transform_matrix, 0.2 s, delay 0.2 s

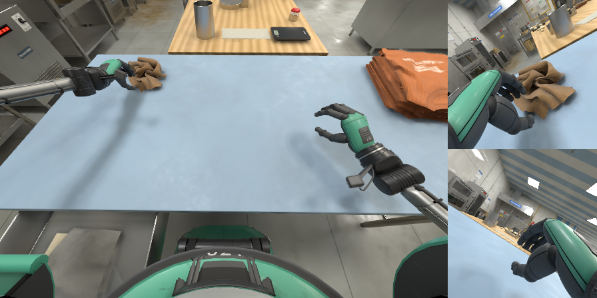R 471 -301 872, 75 33 -57, 55 17 82, 33, tips 15 23 124, 21 71 126, 4 71 126, -13 72 122, -28 74 109. L 711 376 852, 47 -9 -88, -88 -11 -46, 42, tips 15 -19 124, 21 -75 125, 4 -76 126, -13 -76 122, -27 -78 109. Base. Head 0 48. Camera 155 0 1228, 52 0 -85, 0 -100 0
right matrix: -0.370 0.551 0.748 0.471 0.928 0.171 0.332 -0.301 0.056 0.817 -0.574 0.872; gripper: 0.033; thumb: 0.015 0.023 0.124; index: 0.021 0.071 0.126; middle: 0.004 0.071 0.126; ring: -0.013 0.072 0.122; little: -0.028 0.074 0.109
left matrix: 0.054 -0.880 0.471 0.711 -0.990 -0.108 -0.089 0.376 0.129 -0.462 -0.877 0.852; gripper: 0.042; thumb: 0.015 -0.019 0.124; index: 0.021 -0.075 0.125; middle: 0.004 -0.076 0.126; ring: -0.013 -0.076 0.122; little: -0.027 -0.078 0.109
base: 0.000 0.000 0.000
head: 0.000 0.838

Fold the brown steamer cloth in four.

right matrix: -0.371 0.549 0.749 0.471 0.927 0.171 0.333 -0.301 0.055 0.818 -0.573 0.872; ring: -0.013 0.071 0.122
left matrix: 0.304 -0.898 0.318 0.712 -0.945 -0.325 -0.014 0.373 0.116 -0.296 -0.948 0.851; gripper: 0.040; middle: 0.004 -0.074 0.125; little: -0.027 -0.077 0.109
